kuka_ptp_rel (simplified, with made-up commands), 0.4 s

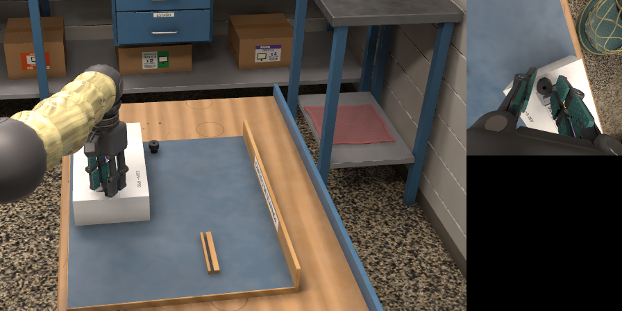R joints 126 49 54 119 -73 -73 -152, 639 -212 125, 0 -1 -100, -53 85 0, 35. Torso joints 605. Camera 259 -1454 1050, 40 73 -55, 89 -46 4

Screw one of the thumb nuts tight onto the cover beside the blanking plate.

PTP_REL {A1 -3.69, A2 1.54, A3 4.59, A4 0.16, A5 -2.03, A6 -2.66, A7 -17.61}
SET_torso({t1 1.2})
